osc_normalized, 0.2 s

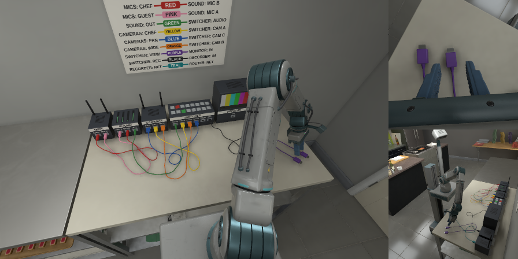R 363 -447 76, -36 -23 -90, -55 83 1, 36. Base. Camera 1 134 737, 66 -13 -74, -20 -98 0

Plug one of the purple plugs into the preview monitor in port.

[-0.014, -0.017, -0.070, 0.000, 0.000, -0.006, 0.39, 0.000, 0.000, 0.000]
